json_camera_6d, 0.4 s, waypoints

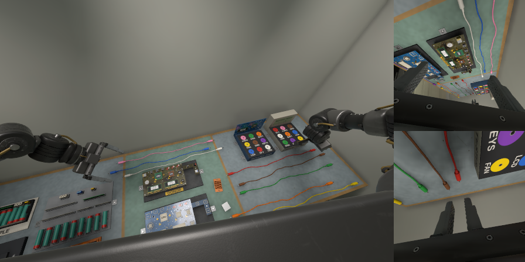R 660 70 783, 65 30 70, -28 -76 58, 20. L -341 142 598, 57 43 70, 21 -90 38, 110. Base. Head -9 53. Camera 766, 0 -60 -80
{"right": {"position": [0.660, 0.070, 0.783], "rotation": [-0.711, 0.572, 0.408, -0.278, -0.763, 0.584], "gripper": 0.020}, "left": {"position": [-0.341, 0.142, 0.598], "rotation": [-0.796, 0.065, 0.601, 0.211, -0.901, 0.378], "gripper": 0.110}, "base": [0.000, 0.000, 0.000], "head": [-0.148, 0.921]}

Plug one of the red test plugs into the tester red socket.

{"right": {"position": [0.659, 0.093, 0.816], "rotation": [-0.711, 0.575, 0.404, -0.288, -0.763, 0.579], "gripper": 0.020}, "left": {"position": [-0.341, 0.142, 0.598], "rotation": [-0.796, 0.066, 0.602, 0.211, -0.901, 0.378], "gripper": 0.110}, "base": [0.000, 0.000, 0.000], "head": [-0.148, 0.921]}
